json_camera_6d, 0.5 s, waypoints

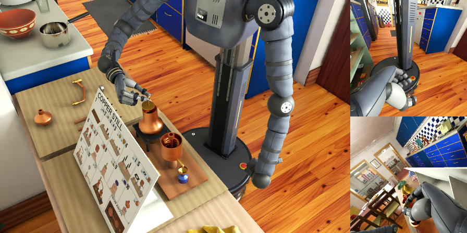R -103 -69 1086, 93 36 -3, -28 68 -68, 0, tips 16 35 125, 16 57 126, 6 44 68, -10 41 60, -21 41 54. L 407 247 1429, 55 36 75, 48 60 -64, 37, tips 15 -21 124, 21 -72 126, 4 -73 125, -13 -73 121, -28 -75 109. Base. Camera 1758, 0 -72 -70
{"right": {"position": [-0.103, -0.069, 1.086], "rotation": [0.226, -0.644, -0.731, -0.280, 0.676, -0.682], "gripper": 0.000, "thumb": [0.016, 0.035, 0.125], "index": [0.016, 0.057, 0.126], "middle": [0.006, 0.044, 0.068], "ring": [-0.010, 0.041, 0.060], "little": [-0.021, 0.041, 0.054]}, "left": {"position": [0.407, 0.247, 1.429], "rotation": [0.684, -0.712, -0.155, 0.480, 0.601, -0.639], "gripper": 0.037, "thumb": [0.015, -0.021, 0.124], "index": [0.021, -0.072, 0.126], "middle": [0.004, -0.073, 0.125], "ring": [-0.013, -0.073, 0.121], "little": [-0.028, -0.075, 0.109]}, "base": [0.000, 0.000, 0.000]}

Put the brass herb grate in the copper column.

{"right": {"position": [-0.102, -0.065, 1.091], "rotation": [0.168, -0.691, -0.703, -0.280, 0.650, -0.706], "gripper": 0.000, "thumb": [0.017, 0.041, 0.123], "index": [0.016, 0.050, 0.124], "middle": [0.006, 0.044, 0.068], "ring": [-0.010, 0.041, 0.060], "little": [-0.021, 0.041, 0.055]}, "left": {"position": [0.406, 0.247, 1.429], "rotation": [0.684, -0.712, -0.155, 0.480, 0.601, -0.639], "gripper": 0.037, "thumb": [0.015, -0.020, 0.124], "index": [0.021, -0.073, 0.125], "middle": [0.004, -0.073, 0.125], "ring": [-0.013, -0.073, 0.121], "little": [-0.028, -0.075, 0.109]}, "base": [0.000, 0.000, 0.000]}
